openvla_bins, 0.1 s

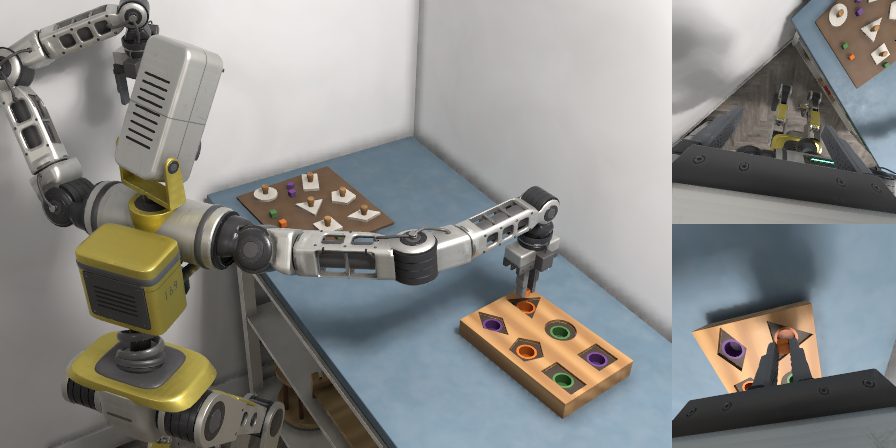R 396 134 1753, 1 82 58, 82 -34 46, 17. L -409 -264 1832, 1 82 58, 92 21 -32, 110. Base. Camera 1214, -1 -82 -58

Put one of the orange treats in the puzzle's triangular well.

129 132 130 128 128 128 35 128 128 128 128 128 128 255 128 128 128
